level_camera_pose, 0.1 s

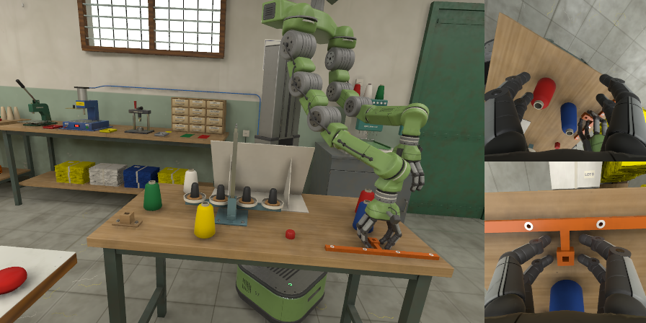R 458 438 738, 0 100 0, -100 0 6, 42, tips 18 -29 146, 18 29 146, -18 29 146, -18 -29 146. L 627 291 941, 0 100 0, 43 0 -90, 108, tips 18 61 147, 18 -62 147, -18 -63 147, -18 62 147. Base. Camera 452, 1 25 97, 100 -6 0
R615609435500600500400500506042t500500500i500500500m500500500r500500500 L657573485500600500543500410108t500500500i500500500m500500500r500500500 B500500500

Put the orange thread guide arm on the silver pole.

R614610435500600500400500506042i500500501m500501500r500499500 L657573485500600500543500410126t501513499i500489500m500490500r500511500
